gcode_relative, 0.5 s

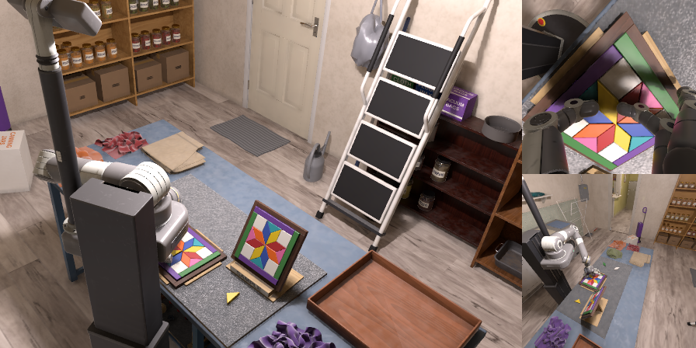R 302 68 44, 6 2 -100, 94 33 6, 27, tips 0 -28 158, 30 115 164, 0 22 160, -30 117 163. Base. Camera -960 -677 1435, 78 25 -57, 34 -94 6

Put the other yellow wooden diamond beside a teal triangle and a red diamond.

G91 G1 X0.1 Y0.3 Z3.9 A0.0 B0.0 C0.0 S32.1
M100 (thumb) 0.0 -5.0 0.8
M100 (middle) 0.0 5.7 1.2
M100 (ring) 0.0 2.7 -2.4
